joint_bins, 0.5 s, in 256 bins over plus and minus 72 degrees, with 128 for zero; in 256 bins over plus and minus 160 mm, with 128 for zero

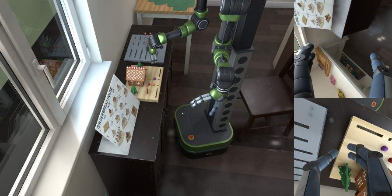R joints -10 -8 93 -38 -87 -84, 406 -229 887, 0 4 -100, -12 99 4, 21, tips 0 -19 145, 12 18 147, -12 18 147. L joints 71 -24 137 0 -105 -71, 250 449 1091, 68 10 -73, -74 8 -67, 126, tips 0 75 145, 12 -74 147, -12 -74 147. Torso joints 819. Base. Camera 632 1220 2161, -7 -65 -76, -98 17 -5

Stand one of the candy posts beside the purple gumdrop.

166 132 127 130 132 119 42 128 128 128 128 128 128 128 128 128 128 128 128 128 128 128 255 128 128 128 128 128 128 128 128 128 128 128 128 128
